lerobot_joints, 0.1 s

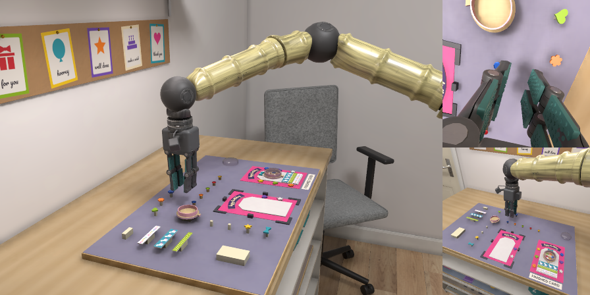R joints 112 12 64 77 118 77 -29, 835 82 75, -2 0 -100, 100 -7 -2, 26. Torso joints 540. Camera 395 978 498, 33 -89 -31, -94 -35 -1
{"j1.pos": 112.1, "j2.pos": 11.5, "j3.pos": 64.1, "j4.pos": 76.7, "j5.pos": 117.5, "j6.pos": 76.5, "j7.pos": -29.3, "grip.pos": 23, "t1.pos": 539.6}

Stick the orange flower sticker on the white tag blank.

{"j1.pos": 110.2, "j2.pos": 8.3, "j3.pos": 64.3, "j4.pos": 69.5, "j5.pos": 117.3, "j6.pos": 77.3, "j7.pos": -31.8, "grip.pos": 23, "t1.pos": 539.6}
